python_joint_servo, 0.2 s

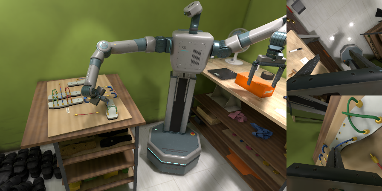R joints 91 68 -129 73 117 -99 -63, 348 -599 61, -70 23 -67, 56 -40 -73, 3. L joints -21 127 28 117 122 -76 40, 472 380 370, 0 0 -100, 0 -100 0, 128. Torso joints 735. Base. Camera 1527 -204 833, -86 -9 -51, -12 99 4
right.servo_j([1.582, 1.194, -2.255, 1.277, 2.046, -1.731, -1.106])
right.gripper.move(0.003)
left.servo_j([-0.369, 2.224, 0.484, 2.051, 2.129, -1.327, 0.690])
left.gripper.move(0.128)
torso.move(0.735)
base.move(0.000, 0.000, 0.000)

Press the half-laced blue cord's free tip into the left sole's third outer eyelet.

right.servo_j([1.602, 1.213, -2.247, 1.294, 2.047, -1.734, -1.089])
right.gripper.move(0.000)
